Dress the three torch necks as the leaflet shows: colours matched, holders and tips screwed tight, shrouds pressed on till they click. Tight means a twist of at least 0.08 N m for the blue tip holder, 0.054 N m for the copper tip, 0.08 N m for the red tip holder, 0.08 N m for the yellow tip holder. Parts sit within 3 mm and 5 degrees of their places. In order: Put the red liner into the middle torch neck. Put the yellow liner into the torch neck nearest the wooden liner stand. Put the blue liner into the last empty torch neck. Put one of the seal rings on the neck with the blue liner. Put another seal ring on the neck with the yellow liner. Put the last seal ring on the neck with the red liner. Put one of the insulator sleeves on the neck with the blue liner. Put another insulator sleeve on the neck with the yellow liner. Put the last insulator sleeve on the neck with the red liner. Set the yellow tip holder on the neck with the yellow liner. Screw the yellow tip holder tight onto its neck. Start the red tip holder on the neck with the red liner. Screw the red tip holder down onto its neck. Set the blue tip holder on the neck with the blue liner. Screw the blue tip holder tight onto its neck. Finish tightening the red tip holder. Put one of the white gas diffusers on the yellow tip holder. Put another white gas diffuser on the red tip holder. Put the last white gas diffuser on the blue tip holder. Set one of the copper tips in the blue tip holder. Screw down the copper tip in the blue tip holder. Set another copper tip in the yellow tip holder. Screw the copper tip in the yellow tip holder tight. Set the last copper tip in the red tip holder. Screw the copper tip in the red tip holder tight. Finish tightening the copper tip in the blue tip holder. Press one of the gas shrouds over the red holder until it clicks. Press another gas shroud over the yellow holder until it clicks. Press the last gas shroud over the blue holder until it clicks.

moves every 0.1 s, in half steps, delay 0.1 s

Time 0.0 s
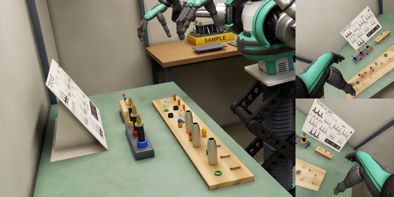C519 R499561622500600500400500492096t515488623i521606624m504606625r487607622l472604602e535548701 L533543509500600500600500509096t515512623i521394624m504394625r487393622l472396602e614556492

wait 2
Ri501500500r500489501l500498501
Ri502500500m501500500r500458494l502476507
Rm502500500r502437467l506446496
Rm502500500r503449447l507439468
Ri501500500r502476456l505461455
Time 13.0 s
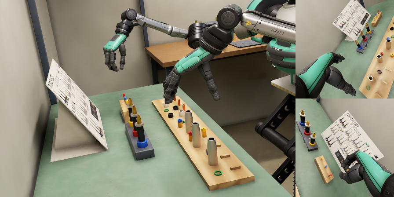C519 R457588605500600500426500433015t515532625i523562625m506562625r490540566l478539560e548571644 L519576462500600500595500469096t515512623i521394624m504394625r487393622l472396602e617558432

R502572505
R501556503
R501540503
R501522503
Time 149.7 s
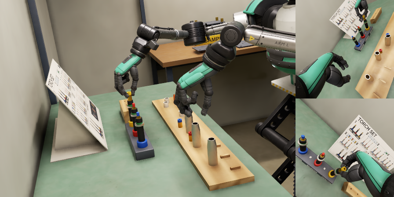C519 R470597549500600500403500477006t514536625i523559625m506556624r491540558l479540553e540564626 L521586462500600500595500470024t515473624i524434626m507435626r490460566l479461559e621558431

R499498497503606499500
R497498497501606498500t504516495r499501499l500501499
R497498497503604499500
R499498497503596499500
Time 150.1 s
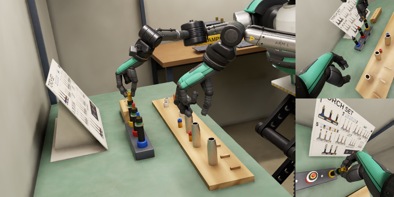C519 R470597549500600499413501550006t514536625i523559625m506556625r490541557l478542551e538561610 L521586462500600500595500470024t515473624i524434626m507435626r490460566l479461559e621558431

R499500497503588499500t504514495i499495498m500496498r500501499e525468383
R499500497502562501500t502506498i500498499m500498499
R500498500502532501500t500499500i500501500m500500499r500499500
Ri500501500m500501500r500499501
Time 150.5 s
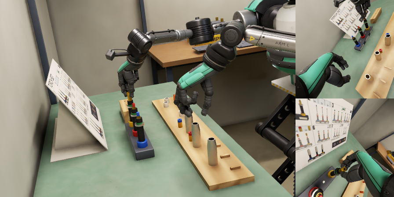C519 R470597548500600500450500587007t513536624i524559625m506557625r490542556l478542551e542557588 L521586462500600500595500470024t515473624i524434626m507435626r490460566l479461559e621558431

R500498500501496498500t501498500i500502500m500501500e500490506
R500498500499466497500t501498500i500503500m500502500e484496554
R500500500499434497500t501495500i500505500m500504500l500500501
R501500503498414499500t501496500i500503501m500505500r500499503l500500503
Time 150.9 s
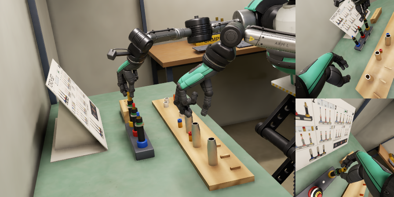C519 R470596548500600500438500579013t513533625i523562625m506560625r490541557l478542551e541556591 L520586462500600500595500470024t515473624i524434626m507435626r490460566l479461559e621558431

R503500503500402500500t501498500i500501500m500504500r500499506l501498505
R503498503500396500500i500499500m500501500r500500504l500499503
R502500501499394497500t501500500r500500503l501498504
R502500501499394497500r500500502
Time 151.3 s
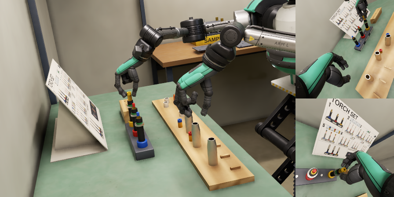C519 R470597549500600501402500520019t514530625i523563625m506564625r490540562l478540556e538559614 L520586462500600500595500470024t515473624i524434626m507435626r490460566l479461559e621558431

R502498501498394499500r500500502l501499503e511512568
R499498502498394499500r500500502l500500502
R499498502498394499500r500500502
R497498501496394499500l500500501
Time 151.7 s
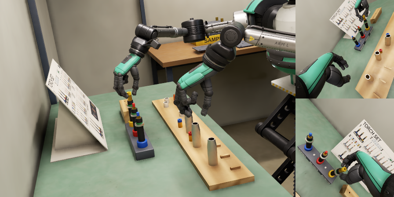C519 R470597549500600502415501447018t515530625i523563625m506563625r490540565l479539559e540562628 L520586462500600500595500470024t515473624i524434626m507435626r490460566l479461559e621558431

R498498499496394499500
R498498499496398499500t500507499i500495500m500496500
R498498499497408501500
R501498498497418501500t500506500i500495500m500495500
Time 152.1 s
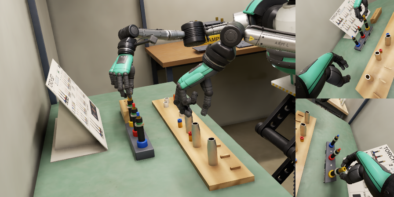C519 R470597549500600501473501404013t515533624i524561625m506561625r490540566l479539560e540564623 L520586462500600500595500470024t515473624i524434626m507435626r490460566l479461559e621558431

R503500499498444499500t500499500i500500499m500495500
R503500499500476500500m500495500
Rt501506498i500498499m500500499
Rt501512496i499494499m500499498r500501498l500500498
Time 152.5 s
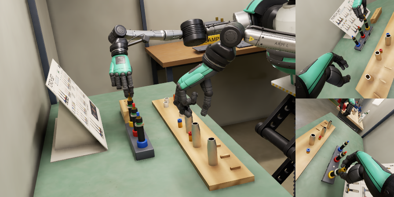C519 R470597549500600500506500400011t515533625i524560625m506557626r490540566l479539560e538560610 L520586462500600500595500470024t515473624i524434626m507435626r490460566l479461559e621558431

R501500503500502500500t501509498i499496500m500500499r500500497l501500497
R500498500500526500500i499496499m500498499
R500498500500558500500t501508498i499495499m500497499r500500497l501501497e504518579
R502500501500580500500t501510497m500496498r500500497
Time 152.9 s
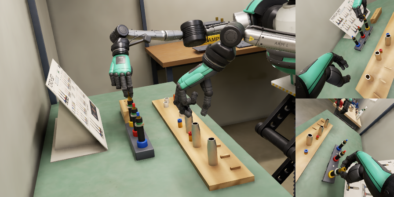C519 R470597549500600501493501400008t515535624i523558625m506558625r490540563l479539557e538562613 L520586462500600500595500470024t515473624i524434626m507435626r490460566l479461559e621558431

R502500501500592500500t502511496i499494498l500500498
R500500500498600499500t502512496m500495498r500500497l500500498
R501500498498604499500t502513496i499493497l500500498
R501500498498606499500r500501497l500501498
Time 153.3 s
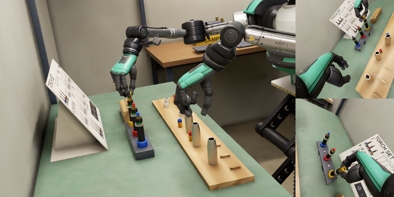C519 R470597549500600500432500426007t514536624i524558625m506557624r490540559l479540554e540563628 L521586462500600500595500470024t515473624i524434626m507435626r490460566l479461559e621558431

R501500498500606500500l500501498
R501500498500606500500e487478450
R499500497501608498500t503513496i498493498r499501499l500501499
R499500497501608498500
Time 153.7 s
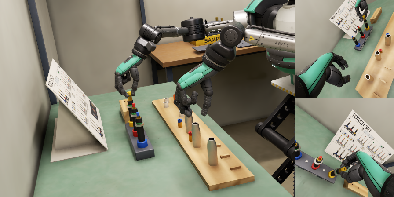C519 R470597549500600499400500493007t514536624i524558625m507557625r490541557l478541552e540560625 L521586462500600500595500470024t515473624i524434626m507435626r490460566l479461559e621558431

R499500497503606499500
R499500497503604499500t504514495r500502499
R499500497503596499500e512484385
R498500499501588498500t504513496i499495498
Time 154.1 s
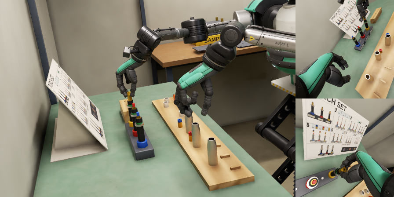C519 R470597548499600499422500563007t514535624i524557625m506558625r490542556l478542551e538558606 L521586462500600500595500470024t515473624i524434626m507435626r490460566l479461559e621558431

R500500500501566498500t501506498i500498499m500498499r500499500
R502500501501536498500t499500500i500501500m500499500
Rt499499500i500502500m500500499e508488479
R502500501501496498500t500498500i500503500m500501499
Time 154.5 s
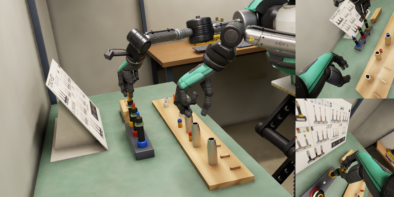C519 R470597548499600499452500588009t514534624i524557625m507559625r490542556l478542551e542555588 L520586462500600500595500470024t515473624i524434626m507435626r490460566l479461559e621558431

R502500501501468498500t500498500i500503500m500502500
R502502501500438500500t500497500i500504500m500503500e476504591
R501500503500416500500t500497500m500503500
R501500503498404499500
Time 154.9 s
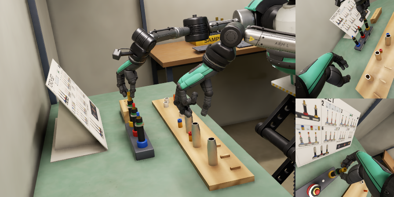C519 R470597548499600500428499569015t513531624i524561625m507561625r490542556l478542551e540555597 L520586462500600500595500470024t515473624i524434626m507435626r490460566l479461559e621558431

R502500501498396499500t501499500r500498503l500500502
R502498501498394499500t501500500i500501501r500499506l500499503
R501498503498394499500m500500501r500499506
R499496502498394499500l501498505
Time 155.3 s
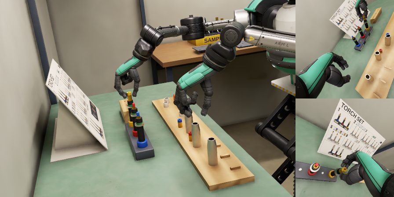C519 R470597549500600500400500502018t514530624i524563625m507563625r490540560l478541554e538557619 L520586462500600500595500470024t515473624i524434626m507435626r490460566l479461559e621558431

R499498502498394499500r500500502
R497498501498394499500r500500502l501499504
R497498501498396499500r500500502l500500502e501512503
R497498501496398499500r500500502
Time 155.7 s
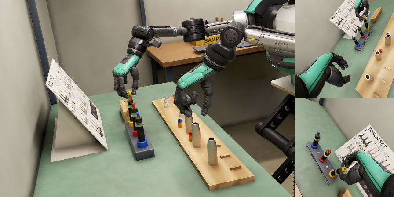C519 R470597549500600501426501433018t514530624i524563626m507563626r490540564l479539558e540561629 L520586462500600500595500470024t515473624i524434626m507435626r490460566l479461559e621558431

R497498501496400500500t501504500i500495500m500496500r500500502l500500501
R498498499496408500500t501505500i500494500m500494500
R498498499498418499500t501505500i500493500
R501500498500438500500t500504500i500499499m500494499
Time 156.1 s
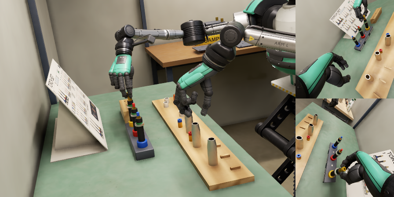C519 R470597549500600500485500401011t515533624i524560626m507559626r490540566l479539560e539562621 L520586462500600500595500470024t515473624i524434626m507435626r490460566l479461559e621558431

R503500499500468500500t500501500i499497499m500499499
Rt500506498i499495498m500498499r500500499l500500499
Rt501512496i499493498m499496498r500500497l500500497
Rt501511496l501500497
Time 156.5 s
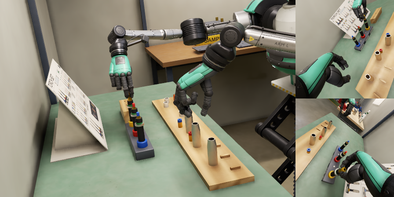C519 R470597549501600500506500400008t515534624i524558626m507558625r490540566l478539559e538559609 L520586462500600500595500470024t515473624i524434626m507435626r490460566l479461559e621558431

R500498500500518500500t501514495i498491497m499492497r500500497
R500498500502548501500t501517494i498490497m500491496r500500497l501501498e504516570
R501498503502570501500l501500498
R502498501499584502500t502519493i497489496r500500497l500500498
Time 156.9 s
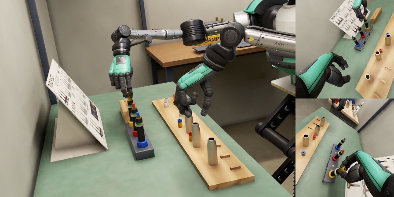C519 R470597549500600501484501401006t514535624i525557626m506556625r490540562l479540556e538561616 L520586462500600500595500470024t515473624i524434626m507435626r490460566l479461559e621558431

R502500501500592500500t504521491i497488495m499491495r500500497l500500498
R502500501500594500500t505523491i497487495m499489495l500500498e507484543
R501500498500596500500i497487495r500501497l500501498
R501498498500596500500l500501498
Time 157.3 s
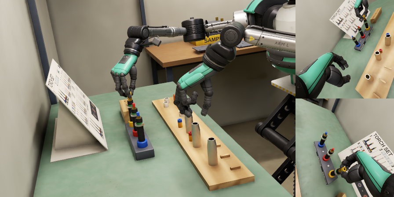C519 R470597549500600501428501431005t513536624i525556626m506556625r490540559l479540553e540561629 L520586462500600500595500470024t515473624i524434626m507435626r490460566l479461559e621558431

R501498498500598500500
R501500498500598500500
R501498498502598501500r499501499l500501499e490482436
R499498497503596499500
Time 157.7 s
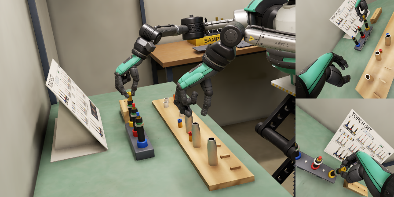C519 R470597549500600500400500494005t513536624i525556626m506556625r490541557l479541552e539558625 L520586462500600500595500470024t515473624i524434626m507435626r490460566l479461559e621558431

R499498497503592499500t504518493i497490496m500493496
R501498498501564498500t502507498i499497499m500498499r501500500
R500498500500530500500t501500500i500501500m500501500r501499501l500499501
R500500500500506500500t501499500i500502500m500501500
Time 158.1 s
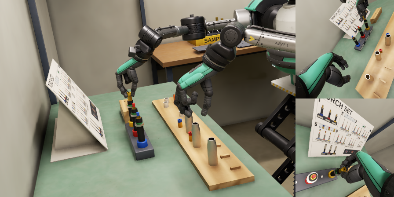C519 R470597549500600500411500546006t513535624i525556626m506556625r490541556l478542551e538556610 L520586462500600500595500470024t515473624i524434626m507435626r490460566l479461559e621558431

R500500500501490498500t501499500i500503500m500502500
R500500500501456498500t501499500i500503500m500502500e500498540
R500500500501424498500t501496500i500506500m500506500r500500501l501500501
R501500503500408500500t501495500m500506500r500498503
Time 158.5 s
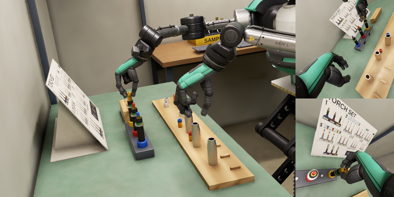C519 R470597548500600501404500528012t513533624i525560626m506559626r491541557l478541552e538556613 L520586462500600500595500470024t515473624i524434626m507435626r490460566l479461559e621558431

R501498503498404499500t501497500i499503500m500504500r499500505l501499505e510510574
R501498503498402499500t501500500r499500504
R499498502498402499500r500500503l500499503
R499500502498402499500r500500502l500500502
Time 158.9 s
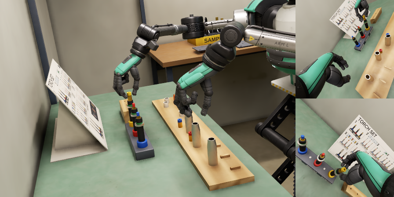C519 R470597549500600502408501460019t514529624i524564626m506564625r490540562l479540556e540558627 L520586462500600500595500470024t515473624i524434626m507435626r490460566l479461559e621558431

R499498502498404499500r500500502l500500502
R499498502496404499500r500500502
R500498500496404499500t500502500i500496500m501497500r500500502l500499502
R500500500498410499500t500505500i500494500m501495500
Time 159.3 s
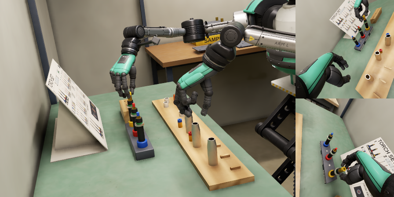C519 R470597549500600501455501411018t515530624i524563626m506564625r490540565l479540558e540562627 L520586462500600500595500470024t515473624i524434626m507435626r490460566l479461559e621558431

R498500499497416501500i500494500m500495500
R501498498497440501500t500504500i500498500m500494500
R503500499500470500500t500504500m500494500
Rt501500500m500494500
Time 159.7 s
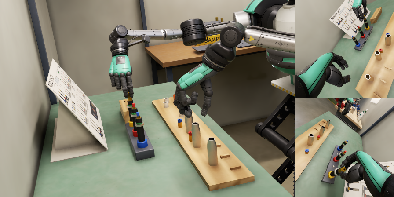C519 R470597549500600500504500400010t515533625i524559626m506558626r490540566l478539560e538560612 L520586462500600500595500470024t515473624i524434626m507435626r490460566l479461559e621558431

Rt501507498i499494499m500497498
Rt502516494i498490497m499493495r500501498l501501498
R499500502500522500500t503525490i497487495m499489493r500500497e501504537
R501500503500552500500t502521492i498489496m499491495l501501497
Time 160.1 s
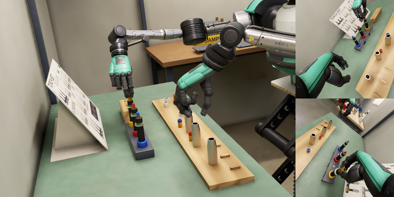C519 R470597549500600500505500400007t515535624i524557626m506556625r490540565l479539559e538559610 L520586462500600500595500470024t515473624i524434626m507435626r490460566l479461559e621558431

R501498503500574500500t502517494i498491497m500493497r500500497
R502498501500586500500i498490496r500500497l500500498
R502500501500594500500t503519492i497489495m500491495r500500497l500500498
R503500499500598500500t504522491i497487494m499489494r500500497l500500498
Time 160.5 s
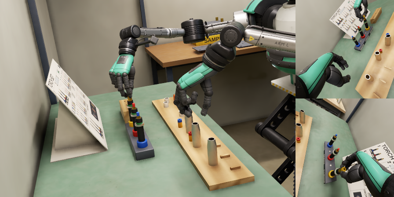C519 R470597549500600501452501412006t514536624i524557626m506557625r490540561l479540556e540562625 L520586462500600500595500470024t515473624i524434626m507435626r490460566l479461559e621558431

R503500499500594500500t504523491i497487495l500501498e503476516
R501498498500576500500r500501497l500501498
R500498500500552500500l500501498
R500498500502526501500
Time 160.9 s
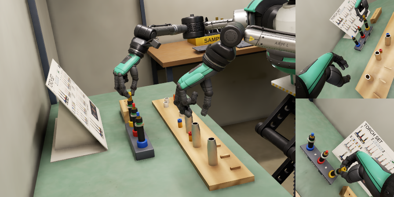C519 R470597549500600500411500454005t514536624i524557625m506556625r490540558l479541553e540558630 L520586462500600500595500470024t515473624i524434626m507435626r490460566l479461559e621558431

R500498500502510501500
Rt504516495i498491497m500492497r499501499l500501499
hold
R500498500500510500500r500502499
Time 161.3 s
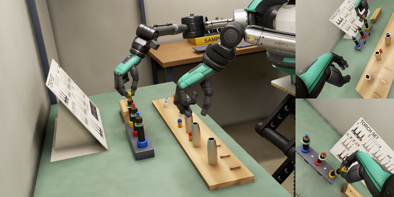C519 R470597549500600500408500461006t513536624i525557626m506556625r490541557l478542552e540557629 L520586462500600500595500470024t515473624i524434626m507435626r490460566l479461559e621558431

R500500500500548500500t504516494
R501500498500578500500
R501498498502560501500t505518493i497490496m500492496
Rt505520493i497490496m499490495
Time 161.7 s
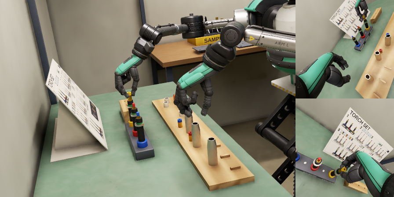C519 R470597549500600500400500496006t513536624i525556625m506557626r490543556l478542551e539557624 L521586462500600500595500470024t515473624i524434626m507435626r490460566l479461559e621558431

R499500502500504500500t507522491i497490495m499488493
Rt506516494i497493497m499491495r499501500
Rt507519493i497492497m500490495
R499498502500510500500t507522491i497490496m500488494
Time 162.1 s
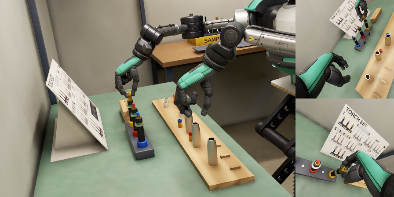C519 R470597548500600500400500500006t513536624i524556625m505557625r490543556l478542551e539556622 L520586462500600500595500470024t515473624i524434626m507435626r490460566l479461559e621558431

R499500502501544498500t507523490i497488495e495488462
R500500500501568498500
R501498498502550501500t507521492i498488495m500491495
R501498498502520501500t508518493i498490496m500492496
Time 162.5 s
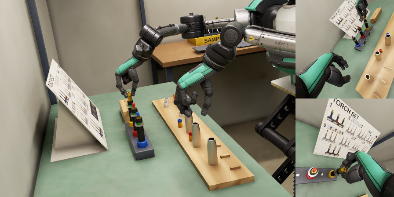C519 R470597549500600500405501532005t512536623i523556625m506556625r490543556l478542551e538555616 L520586462500600500595500470024t515473624i524434626m507435626r490460566l479461559e621558431

Rt509521492i498489496m500490495
Rt510523490i497488495m499489494
R500498500500508500500
R500500500500542500500
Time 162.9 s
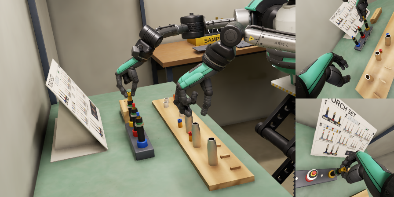C519 R470597549500600500407500536005t512536623i525556625m506556625r490543556l478542551e538555613 L520586462500600500595500470024t515473624i524434626m507435626r490460566l479461559e621558431

R501498498500568500500t510523491m500489495
R501498498500552500500
hold
Rt513522491i496487495
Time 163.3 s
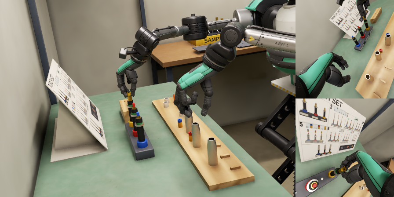C519 R470597549500600500424500565004t511537623i525556625m506556625r490543556l478542551e539555603 L520586462500600500595500470024t515473624i524434626m507435626r490460566l479461559e621558431

hold
R499500497500502500500t510516494i497490496m499493496
R499500497500504500500t502505499i499497499m500498499
R499500497500508500500t500499500i500501500m500501500
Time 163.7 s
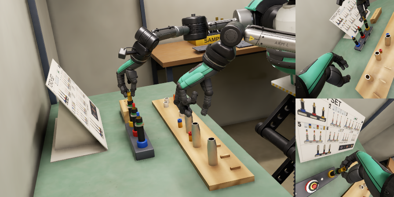C519 R470597549500600500425500566004t511537623i526556625m506555625r490543556l478542551e539555602 L521586462500600500595500470024t515473624i524434626m507435626r490460566l479461559e621558431

Rt500499500m500502500
Rt501498500i500502500m500502500
Rt501498500i500502500m500503500
Rt502494500i500507499m500507500r500499502l500499501
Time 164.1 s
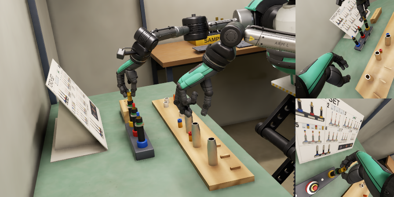C519 R470597549500600500427500568009t510534623i526558626m506558625r490543556l478542551e539555601 L520586462500600500595500470024t515473624i524434626m507435626r490460566l479461559e621558431

Rt504493500i499507499m500508500r500498503l501498503
Rt504496501i499505500r500498507l501498506
R500498500500490500500i499502501m500502501r500499504l500499504
R500496500500456500500e495494552
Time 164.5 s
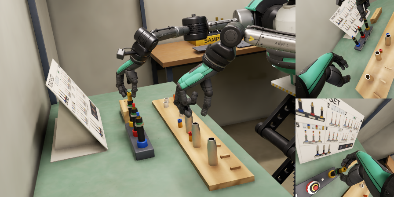C519 R470597548500600500426500567022t514528624i525565625m507566625r490541561l479540556e539555600 L520586462500600500595500470024t515473624i524434626m507435626r490460566l479461559e621558431

R500496500498420499500t501500500i499500500r500500502l500500502
R500496504498404499500
R500500504498400499500r500500502e504508596
R501500503497398501500r500500502l501500501
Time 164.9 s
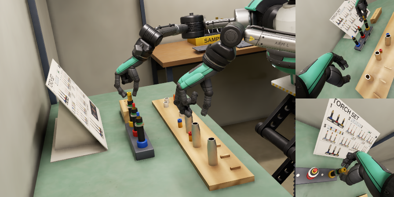C519 R470597548501600500402501518022t515528624i524565625m507566626r490541564l478540558e538555615 L520586462500600500595500470024t515473624i524434626m507435626r490460566l479461559e621558431

R500498500497398501500l501500501
R500496500497398501500
R499498502501408503500r500499501
R500498500511438511500e503500510
